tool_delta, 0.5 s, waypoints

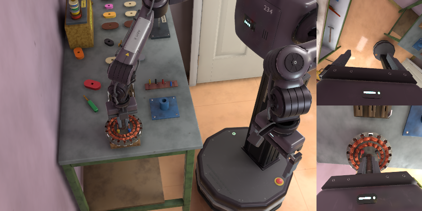R -168 1175 905, -3 100 -1, 96 3 26, 15. L 257 802 512, 0 100 0, -53 0 85, 110. Base. Camera 1269, -2 76 65, 100 3 0

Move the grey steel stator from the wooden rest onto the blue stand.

R501538451566499500486 L498500499500500500500 B500500500
